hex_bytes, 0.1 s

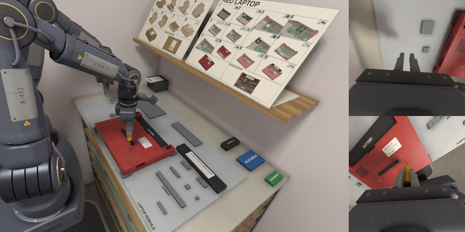R -127 472 582, 0 100 1, 9 1 -100, 16. L -322 517 943, 0 100 0, 58 0 -81, 15. Base. Camera 620, 5 55 83, 100 -10 0

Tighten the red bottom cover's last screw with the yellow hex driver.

7FE8098018097FFAC3FFA800800800800800800DCC800800800
